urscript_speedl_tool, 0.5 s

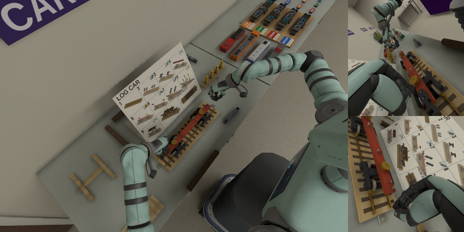R 174 759 530, 1 100 0, -99 1 14, 11, tips 13 27 104, 20 50 105, 6 50 105. L -68 743 269, 11 98 13, -65 17 -74, 0, tips 18 -37 67, 14 -40 105, 5 -37 62. Base. Camera 1711, -4 87 49, 100 4 0

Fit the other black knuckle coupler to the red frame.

speedl(in_tool([0.073, 0.069, -0.015, -0.01, 0.00, 0.99]), a=5) # right
rq_move(255) # right
set_thumb([0.000, 0.000, 0.000]) # right
set_index([0.000, 0.000, 0.000]) # right
set_middle([0.000, 0.000, 0.000]) # right
speedl(in_tool([0.000, 0.001, 0.000, 0.00, 0.00, 0.00]), a=5) # left
rq_move(255) # left
set_thumb([0.000, 0.000, 0.000]) # left
set_index([0.000, 0.000, 0.000]) # left
set_middle([0.000, 0.000, 0.000]) # left
set_base([0.000, 0.000, 0.000])
